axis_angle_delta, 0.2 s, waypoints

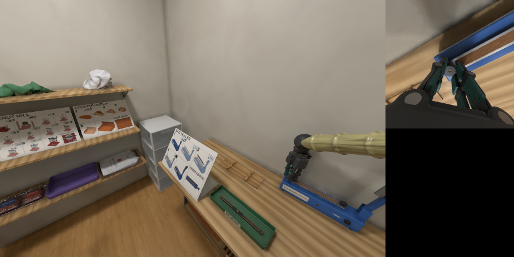R 914 -178 108, 3 -2 -100, -91 -42 -2, 21. Camera 131 45 688, 78 45 -43, 50 -87 0

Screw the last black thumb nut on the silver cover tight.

position: 0.0 0.0 0.0; rotation: 0.01 0.01 1.00 1.5; gripper: 3.3
